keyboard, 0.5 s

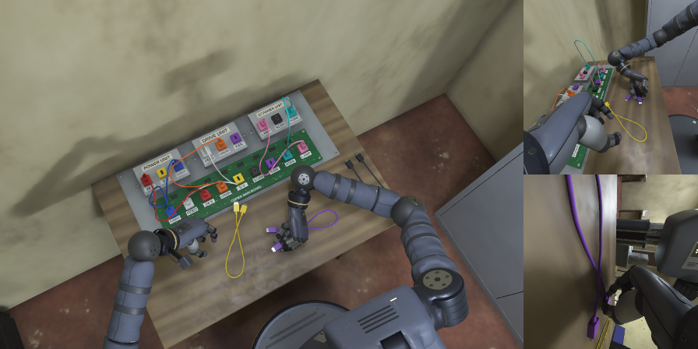R 95 1474 329, -64 63 -44, 57 1 -82, 4, tips 15 32 124, 17 58 125, 6 44 67, -10 40 59, -21 40 53. L -105 1308 289, 33 92 -21, -53 -1 -85, 16, tips 15 -25 124, 15 -69 126, 6 -43 74, -10 -40 66, -22 -39 59. Base. Camera 1489, 2 94 35, 100 -3 0

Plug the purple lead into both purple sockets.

R> a8 r53 w11 i4 e3 j1 x4 middle 0 1 -2 ring -1 1 -1 little 0 1 -2 L> d16 w17 e2 x1
